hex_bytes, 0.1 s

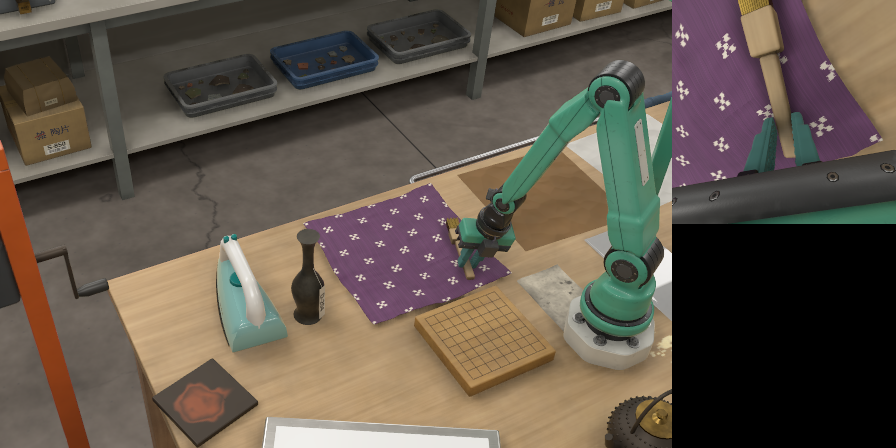R 317 1270 1329, -23 96 17, 97 21 13, 18. Camera 1290, 2 66 75, 100 -2 0

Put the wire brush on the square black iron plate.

7FB7BD750800800800FFD
